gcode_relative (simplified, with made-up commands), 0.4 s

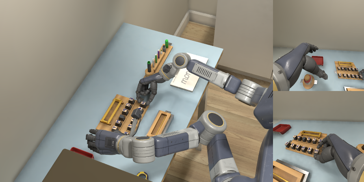R 648 -172 35, -10 68 -73, 99 14 0, 11, tips 15 28 125, 15 66 126, 6 44 74, -10 40 66, -22 39 60. L 559 173 291, 39 -51 -77, -87 -47 -13, 96, tips 15 12 123, 21 -106 124, 4 -106 125, -13 -107 122, -28 -104 102. Camera -46 810 1545, 38 -52 -77, -84 -53 -6

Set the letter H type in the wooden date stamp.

T1 G91 G1 X-0.8 Y3.3 Z-3.0 A0.0 B0.0 C0.0 S0.0
T1 M100 (thumb) 0.1 3.9 0.0
T1 M100 (index) 0.1 -5.0 0.1
